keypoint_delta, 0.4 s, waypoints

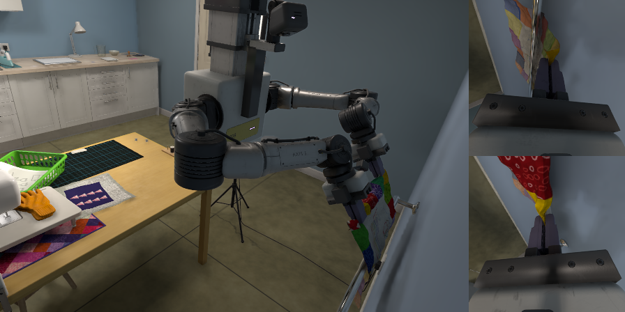R 345 422 558, 49 78 -38, 62 -62 -48, 2. L 466 389 738, 49 78 -39, 61 -62 -48, 2. Base. Camera 946, 4 46 89, 100 -9 0

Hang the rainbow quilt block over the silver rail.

R447580540523477484515479490 L433604553514480489522478483 B500500500
